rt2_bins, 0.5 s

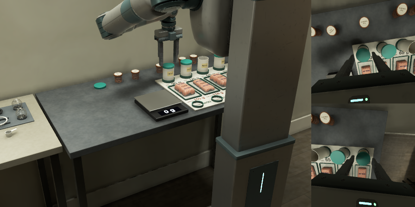R 618 -428 110, 0 0 -100, 0 -100 0, 69. L 580 -10 110, 0 0 -100, 9 -100 0, 69. Base. Camera -921 709 761, 81 -35 -47, -40 -92 -1

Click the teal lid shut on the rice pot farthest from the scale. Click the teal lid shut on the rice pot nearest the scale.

0 128 128 128 128 128 128 184 128 128 127 128 128 128 182 128 128 128
